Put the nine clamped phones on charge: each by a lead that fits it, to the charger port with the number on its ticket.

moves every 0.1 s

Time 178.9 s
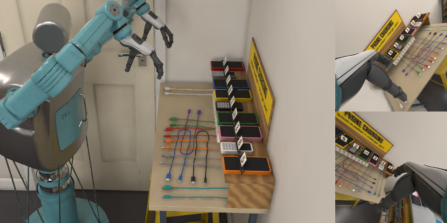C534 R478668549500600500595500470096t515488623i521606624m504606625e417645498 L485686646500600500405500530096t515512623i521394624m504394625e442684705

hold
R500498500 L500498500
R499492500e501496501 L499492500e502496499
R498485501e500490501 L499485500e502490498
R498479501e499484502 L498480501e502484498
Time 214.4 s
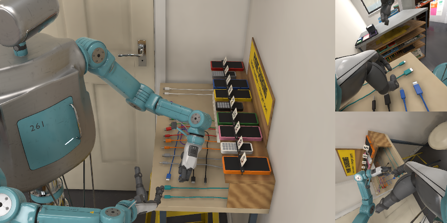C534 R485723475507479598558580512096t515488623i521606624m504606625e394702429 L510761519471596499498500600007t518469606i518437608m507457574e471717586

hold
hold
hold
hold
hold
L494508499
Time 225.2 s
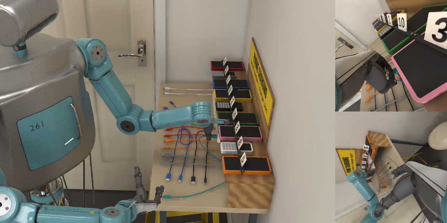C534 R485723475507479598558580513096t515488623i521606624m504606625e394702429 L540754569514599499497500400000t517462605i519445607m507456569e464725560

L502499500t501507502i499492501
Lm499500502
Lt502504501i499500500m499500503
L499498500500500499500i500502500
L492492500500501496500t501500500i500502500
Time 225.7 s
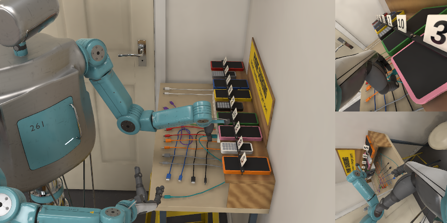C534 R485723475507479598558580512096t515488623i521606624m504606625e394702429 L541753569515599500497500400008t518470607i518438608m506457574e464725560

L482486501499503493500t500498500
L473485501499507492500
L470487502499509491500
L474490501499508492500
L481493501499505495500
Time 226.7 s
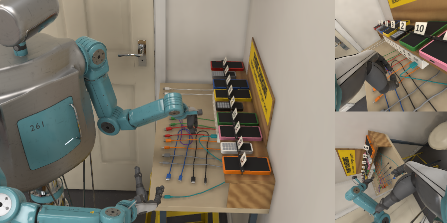C534 R485723475507479598558580513096t515488623i521606624m504606625e394702429 L526745570530595494483499401005t518468607i518438608m506457574e444732567

B497504500
B489512500
B480523501
B472533501
B466540501
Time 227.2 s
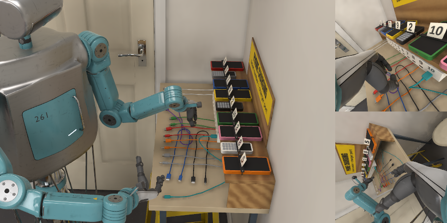C534 R485723491507479598558580513096t515488623i521606624m504606625e395702441 L526745585530595495484500401005t518468607i518438608m506457574e445732579

B463543501
B463544502
B465542502
B468537501
B475529501
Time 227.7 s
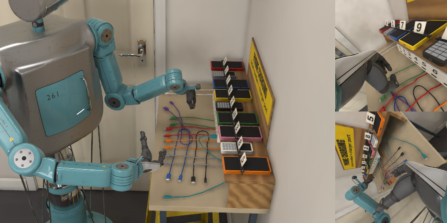C534 R486723522507480598558580513096t515488623i521606624m504606625e396702472 L527745617530595494484499401005t518468607i518438608m506457574e445732610

B483519501
B492509500
hold
hold
hold
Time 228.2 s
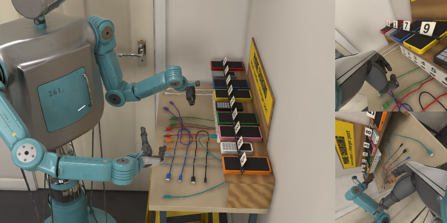C534 R486723526507479598558580513096t515488623i521606624m504606625e396702479 L527745621530595495484500401005t518468607i518438608m506457574e445732617

hold
hold
hold
hold
L499500501500507500500t500501500i500498500
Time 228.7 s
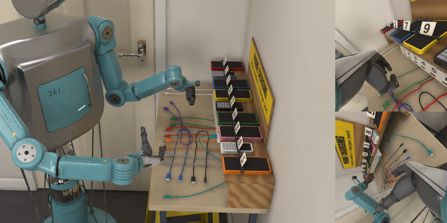C534 R486723526506479598558580513096t515488623i521606624m504606625e396702479 L527745621530595494483499401005t518468607i518438608m506457574e445732617

L497500503500516500500
L496500505500524500500e481499532
L496501506500529500500e480493550
L495501506500533500500e478488553
L495501505500535500500e476487544
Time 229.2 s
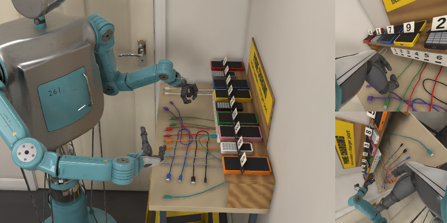C534 R486723526506480598558580513096t515488623i521606624m504606625e396702479 L524746623523595481438500422007t518469607i518437608m506457574e436729636

L495500505500536500500
L495500506499535500500
L495500506499535499500
L495501506499535499500
L496501505500536500500
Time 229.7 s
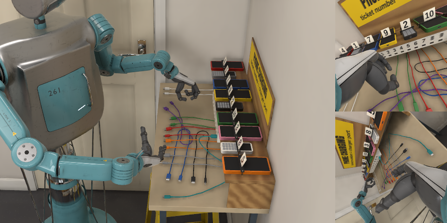C534 R486723526506479598558580513096t515488623i521606624m504606625e396702479 L521746625507595471403500475007t518469607i518437608m506457574e427718658

L496501505500536500500
L496501505500535500500
L496501505499535500500
L496500505499535500500
L496500505500535500500
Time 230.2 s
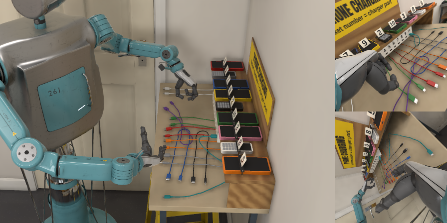C534 R486723526506479598558580513096t515488623i521606624m504606625e396702479 L518746628488596473408500539007t518469607i518437608m506457574e433700675

L495501504500535500500e526487506
L495502503499536500500
L493504503499536500500
L492506504500535500500
L492507504500535500500
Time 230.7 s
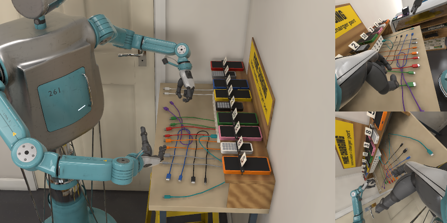C534 R486723526506480598558580513096t515488623i521606624m504606625e396702479 L513749630474595485450500587007t518469607i518437608m506457574e447695677

L491508504500536500500
L491508504500536500500
L491508504501535500500
L491508504501535500500
L490508503500535500500e528489491
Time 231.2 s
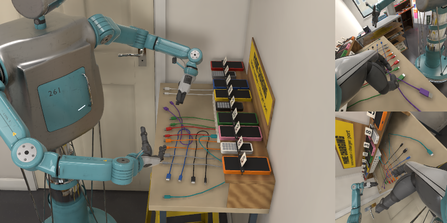C534 R486723526506480598558580513096t515488623i521606624m504606625e396702479 L508753633471595504513500599007t518469607i518437608m506457574e462691673

L490508503500535500500e527485492
L490509504500535500500
L490508505500535500500
L489508504500536499500
L489508504500535499500
